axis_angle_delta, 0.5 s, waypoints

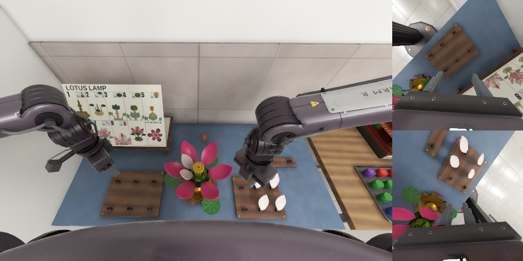R 294 -170 226, -12 -5 -99, -79 -60 13, 24. L 345 299 232, 0 0 -100, 73 68 0, 70. Base. Head 0 54. Camera 127 1 741, 58 0 -81, 0 -100 0

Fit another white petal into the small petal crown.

right position: -0.9 -9.7 -9.7; rotation: -0.08 0.12 -0.99 34.7
left position: 0.0 -0.1 0.0; rotation: 0.85 0.47 -0.23 0.1
base: 0.0 0.0 0.0
head: 0.1 0.0
